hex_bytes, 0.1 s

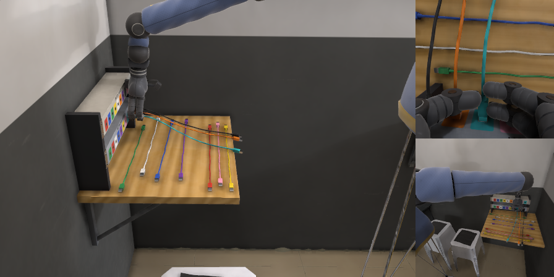R -271 599 1306, -10 99 8, -2 7 -100, 4, tips 0 -16 159, 15 7 159, -15 13 161. Base. Camera 1557, 0 47 88, 100 -1 0

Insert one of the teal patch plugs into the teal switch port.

7FB802801800800800FFF800800800800800800800800800800800800
